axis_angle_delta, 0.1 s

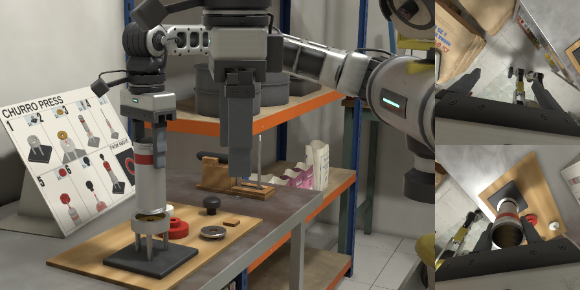R 503 -127 1006, -1 1 -100, 59 -81 -1, 54. L 390 334 1134, 0 0 -100, 0 -100 0, 110. Base. Camera 440 917 1275, -6 -97 -23, -100 6 0

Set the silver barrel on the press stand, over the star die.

right position: 0.1 0.0 -0.2; gripper: 4.4
left position: 0.0 0.0 0.0
base: 0.0 0.0 0.0
